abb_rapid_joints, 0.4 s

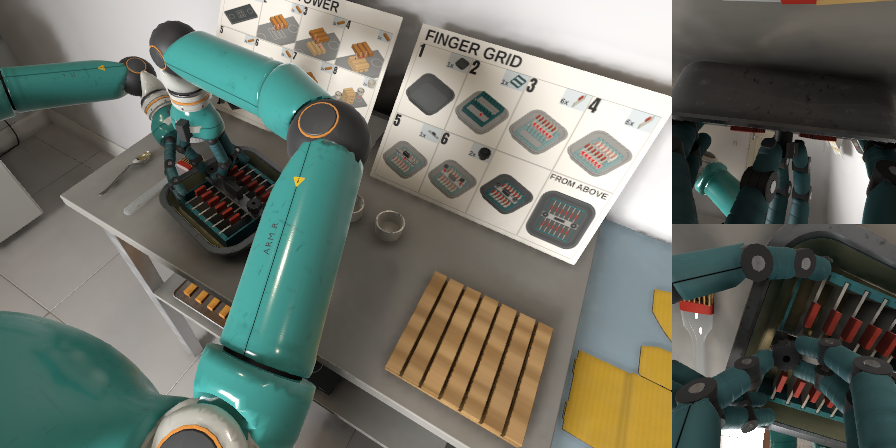R joints 138 35 -89 76 112 -86 161, 532 38 66, 0 1 -100, -3 -100 -1, 15, tips 0 -16 145, 12 17 146, -12 14 145. L joints 115 58 -87 72 -19 75 0, 537 41 49, -40 -78 -49, 90 -43 -6, 126, tips 0 74 146, 12 -73 147, -12 -73 146. Torso joints 341. Camera 68 -328 594, 61 15 -78, 29 -96 4
T_ROB_R: MoveAbsJ [138.4,35.3,-89.4,76.5,112.2,-86.1,160.7], vmax, fine, tool0;
T_ROB_R: g_MoveTo 14.8;
T_ROB_R: Set_thumb [0.0,-16.3,144.7];
T_ROB_R: Set_index [11.5,16.9,145.6];
T_ROB_R: Set_middle [-11.5,14.4,145.2];
T_ROB_L: MoveAbsJ [114.7,58.5,-87.0,72.5,-19.0,75.2,0.3], vmax, fine, tool0;
T_ROB_L: g_MoveTo 126.1;
T_ROB_L: Set_thumb [0.0,74.2,145.8];
T_ROB_L: Set_index [11.5,-73.0,146.7];
T_ROB_L: Set_middle [-11.5,-72.6,146.3];
Set_torso [340.8];

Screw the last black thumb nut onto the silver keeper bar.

T_ROB_R: MoveAbsJ [138.5,35.1,-88.9,75.8,112.1,-86.8,161.5], vmax, fine, tool0;
T_ROB_R: g_MoveTo 21.0;
T_ROB_R: Set_thumb [0.0,-20.2,145.2];
T_ROB_R: Set_index [11.5,21.0,145.9];
T_ROB_R: Set_middle [-11.5,17.0,145.4];
T_ROB_L: MoveAbsJ [114.4,58.5,-87.1,72.6,-19.3,75.0,-0.1], vmax, fine, tool0;
T_ROB_L: g_MoveTo 126.0;
T_ROB_L: Set_thumb [0.0,75.1,144.7];
T_ROB_L: Set_index [11.5,-73.0,145.7];
T_ROB_L: Set_middle [-11.5,-72.7,146.3];
